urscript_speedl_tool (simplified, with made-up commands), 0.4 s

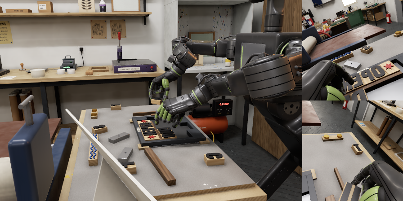R 23 295 1131, -20 94 -27, -81 0 58, 30, tips 15 14 124, 15 75 125, 6 44 63, -10 42 56, -22 42 51. L 49 321 885, -33 91 26, 94 28 21, 34, tips 15 -13 124, 15 -80 126, 6 -44 73, -10 -40 65, -22 -39 59. Base. Camera 386, 0 26 97, 100 2 0

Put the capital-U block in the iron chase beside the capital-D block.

right: speedl(in_tool([0.126, -0.124, 0.047, 0.25, 0.01, -0.69]), a=5)
right: rq_move(215)
right: set_thumb([0.000, 0.000, 0.000])
right: set_index([0.000, 0.000, 0.000])
right: set_middle([0.000, 0.000, 0.000])
right: set_ring([0.000, 0.000, 0.000])
right: set_little([0.000, 0.000, 0.000])
left: speedl(in_tool([-0.066, -0.126, -0.034, -0.30, -0.35, 0.00]), a=5)
left: rq_move(164)
left: set_thumb([0.000, 0.000, 0.000])
left: set_index([0.000, 0.000, 0.000])
left: set_middle([0.000, 0.000, 0.000])
left: set_ring([0.000, 0.001, 0.003])
left: set_little([-0.001, 0.000, 0.003])
set_base([0.000, 0.000, 0.000])
